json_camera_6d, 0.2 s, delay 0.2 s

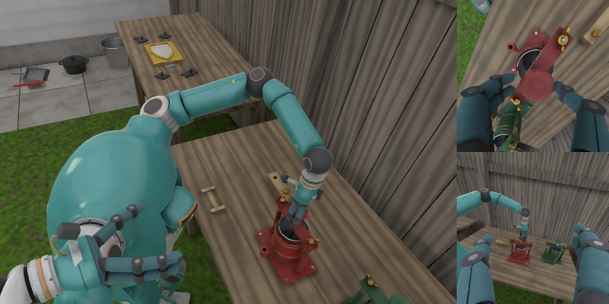R -123 135 511, 84 -27 47, 55 44 -71, 126, tips 0 -75 146, 12 74 147, -12 74 147. L 219 187 956, -6 70 71, 57 -56 60, 62, tips 0 42 146, 12 -37 146, -12 -37 147. Base. Camera 1794, 5 -72 -70
{"right": {"position": [-0.123, 0.135, 0.511], "rotation": [0.016, -0.857, -0.515, 0.546, 0.439, -0.713], "gripper": 0.126, "thumb": [0.000, -0.075, 0.146], "index": [0.012, 0.074, 0.147], "middle": [-0.012, 0.074, 0.147]}, "left": {"position": [0.219, 0.187, 0.956], "rotation": [-0.822, -0.434, 0.368, 0.566, -0.561, 0.604], "gripper": 0.062, "thumb": [0.000, 0.042, 0.146], "index": [0.012, -0.037, 0.146], "middle": [-0.012, -0.037, 0.147]}, "base": [0.000, 0.000, 0.000]}

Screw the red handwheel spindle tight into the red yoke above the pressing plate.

{"right": {"position": [-0.123, 0.135, 0.511], "rotation": [0.016, -0.856, -0.516, 0.546, 0.440, -0.713], "gripper": 0.126, "thumb": [0.000, -0.075, 0.146], "index": [0.012, 0.074, 0.147], "middle": [-0.012, 0.074, 0.147]}, "left": {"position": [0.223, 0.184, 0.961], "rotation": [-0.716, -0.521, 0.465, 0.696, -0.482, 0.532], "gripper": 0.055, "thumb": [0.000, 0.043, 0.146], "index": [0.012, -0.028, 0.146], "middle": [-0.012, -0.029, 0.147]}, "base": [0.000, 0.000, 0.000]}
